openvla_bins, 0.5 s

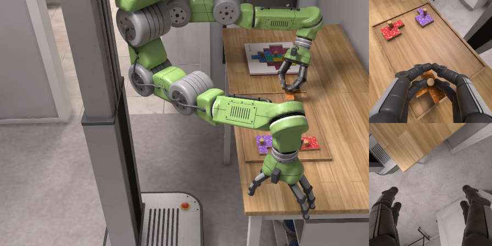R 243 188 1109, 8 77 63, 82 31 -48, 126, tips 18 -74 147, 18 74 147, -18 74 147, -18 -74 147. L 381 -132 1619, -29 94 16, -82 -33 46, 0, tips 18 8 146, 18 -5 146, -18 -12 147, -18 14 146. Base. Camera 1923, -4 -78 -63

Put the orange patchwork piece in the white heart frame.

128 128 128 128 128 128 255 128 128 128 128 128 128 128 128 128 128 128 128 134 100 148 125 76 87 0 128 128 128 128 127 128 128 128 128 128 128 128 128 128 128
